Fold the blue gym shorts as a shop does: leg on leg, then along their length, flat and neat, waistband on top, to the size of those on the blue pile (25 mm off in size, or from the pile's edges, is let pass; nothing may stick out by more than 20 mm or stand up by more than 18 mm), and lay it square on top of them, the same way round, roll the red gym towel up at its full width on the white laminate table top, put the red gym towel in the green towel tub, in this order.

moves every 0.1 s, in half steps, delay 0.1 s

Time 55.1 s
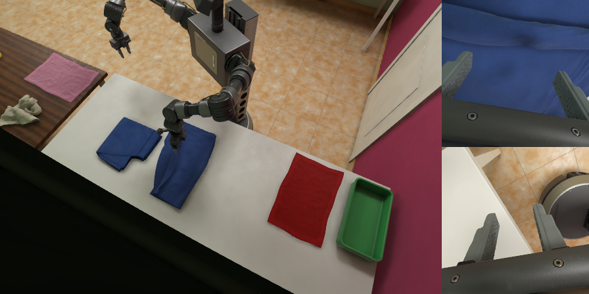C563 R349778557501600500566500575043e370698613 L443801404500600500522500597100e500707401

L516520446500496500504e514528485
L514520446498496500500e514532485
L511522455498496500500e510534486
L505526474e502524492
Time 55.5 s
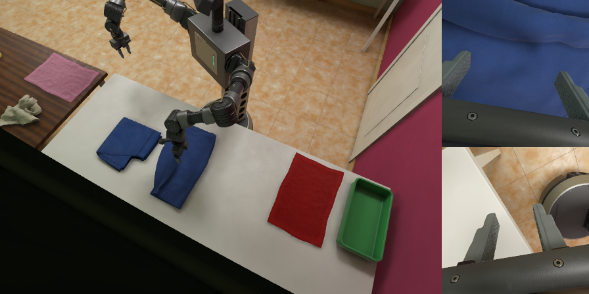C563 R349778556500600500566500575043e370698613 L446804394500600500520500598104e503712399

L499528489
L497528495500500500500
L497528495
L497528495
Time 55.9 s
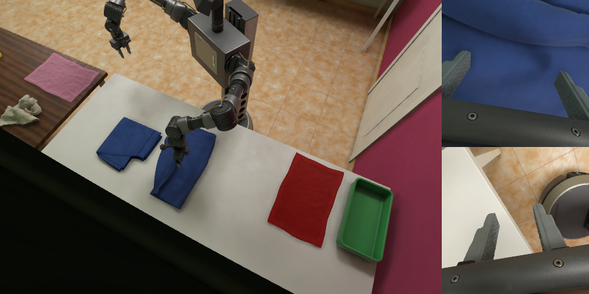C563 R349778557501600500566500575043e370698613 L447810390501600500519500598104e502716397

L499522496
hold
hold
L500500500
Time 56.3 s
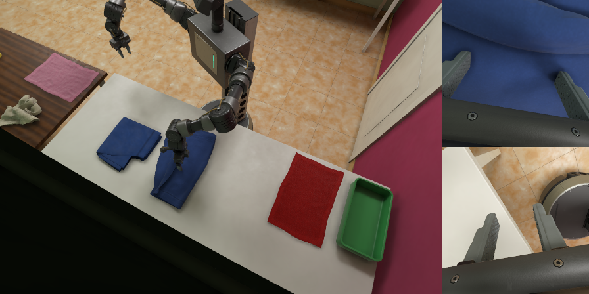C563 R349778556501600500566500575043e370698613 L446814389501600500519500598104e501719397

hold
L498500500
L491500502
L483500504
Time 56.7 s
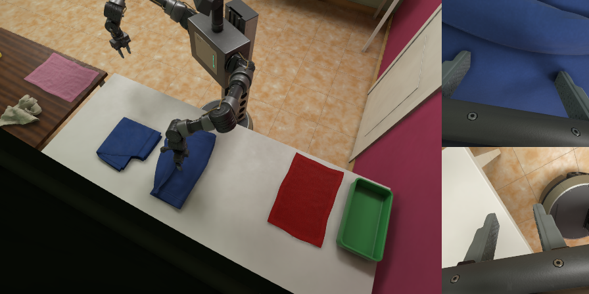C563 R349778556501600500566500575043e370698613 L445814389501600500519500598104e501719397

L478500507
L476498506
L476500504
L476500504
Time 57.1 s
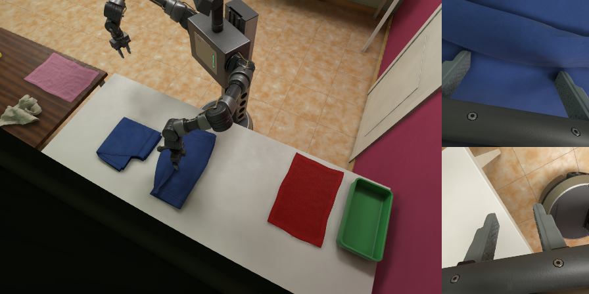C563 R349778557501600500566500575043e370698613 L441814390501600500519500598104e497719398

L478500505
L478498505500500502500
L476500504
L476500504
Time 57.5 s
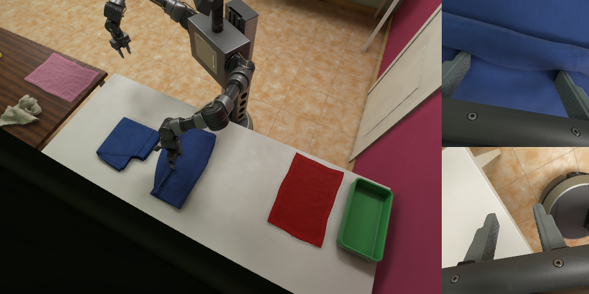C563 R349778556501600500566500575043e370698613 L436814391500600500519500598104e492720400

L478500505
L478500505
L479500503
L476500504
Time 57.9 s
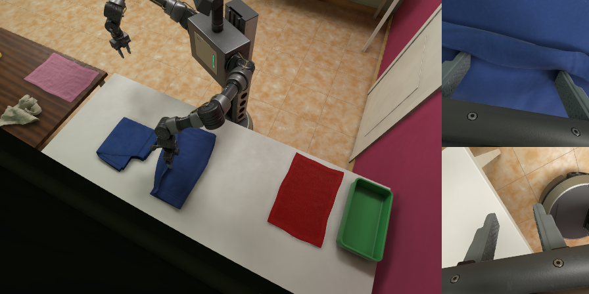C563 R349778556501600500566500575043e370698613 L432814392500600500519500598104e489720402

L476500504
L476498504
L478498505
L478500505
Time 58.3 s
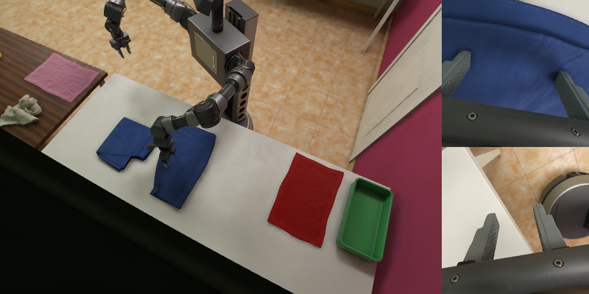C563 R349778556501600500566500575043e370698613 L427814393500600500519500598104e483721405

L478500505
L478500505
L487500503
hold
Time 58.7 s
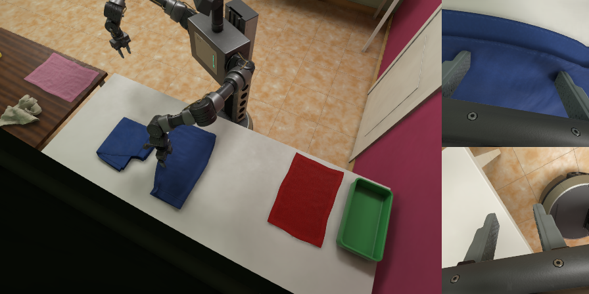C563 R349778556501600500566500575043e370698613 L423814394500600500519500598104e479722407

hold
L500500500
hold
L494500500
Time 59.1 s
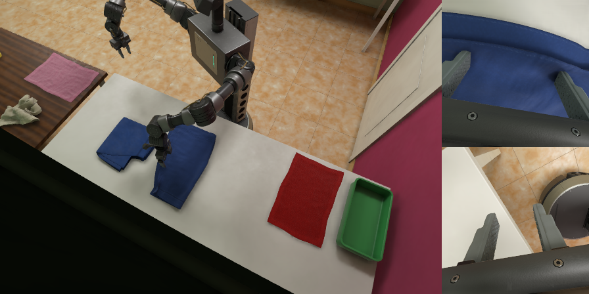C563 R349778556501600500566500575043e370698613 L422814394500600500519500598104e479722407

L485500502
L478500505
L476500506
L476500506
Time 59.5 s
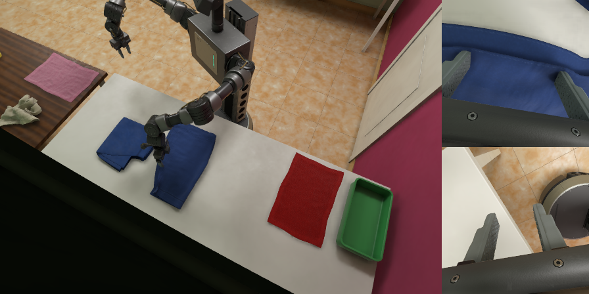C563 R349778556501600500566500575043e370698613 L419814394500600500519500598104e476723409

L476500506
L476500504
L476500504501500502500
L476500504
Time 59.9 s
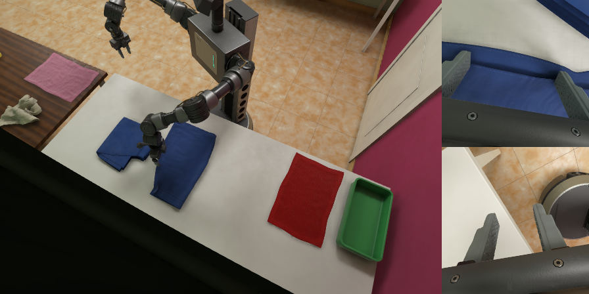C563 R349778557501600500566500575043e370698613 L414814396500600500519500598104e470724413

L474500506
L478496505
L484488504
L489482501
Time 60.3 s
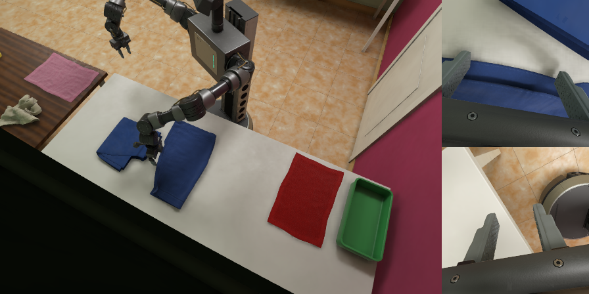C563 R349778557501600500566500575043e370698613 L409813397499600501518500598104e466725416

L490480499
L499476504500502500493
L513466507500504500500
L525456508500508500485
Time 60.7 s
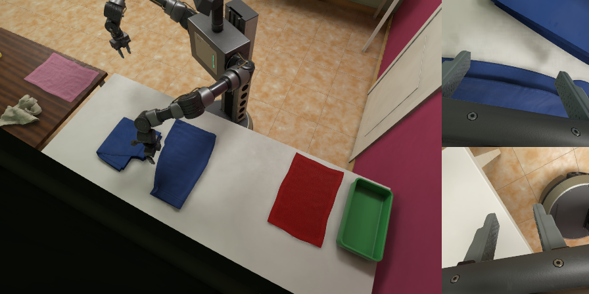C563 R349778556501600500566500575043e370698613 L409808397499600500520500598104e467721416

L527452509500510500500
L529452509500510500492
L527454509500508498500
L527452509500508498493
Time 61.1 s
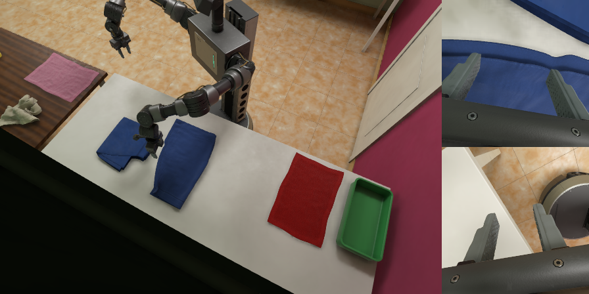C563 R349778556501600500566500575043e370698613 L414800399499600500526500597082e472715414

L527452509500508500500
L529452509500510500493
L529454509500510500500
L526454511500508500492
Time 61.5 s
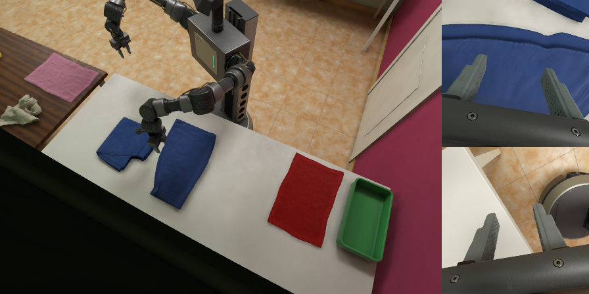C563 R349778556501600500566500575043e370698613 L420789401499600500533500595068e480706412

L527454509500508498500
L521464507500506498500
L511480505
hold
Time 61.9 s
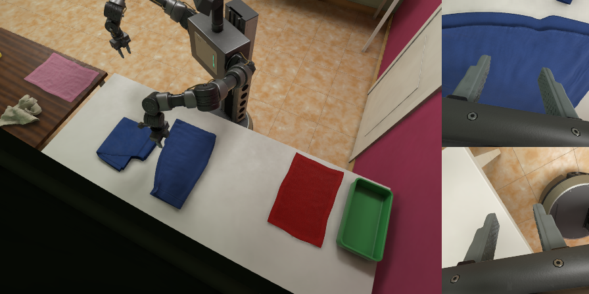C563 R349778557501600500566500575043e370698613 L424782402500600500536500593060e484701411

hold
hold
L501504490500494502500
L502508478499486506496
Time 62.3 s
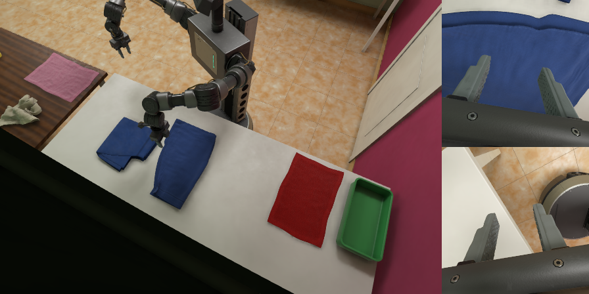C563 R349778557501600500566500575043e370698613 L424782402499600500535500594060e485701411

L500512469498480508500
L501512465500478508492
L500514461498476508500
L500514459498474508497
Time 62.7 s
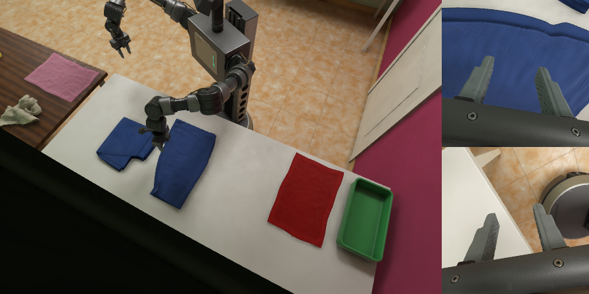C563 R349778556501600500566500575043e370698613 L424785395494600499520503598052e488704408

L501516457498472508500
L502516453498468510496
L500518451497468512500
L501518449497466512496
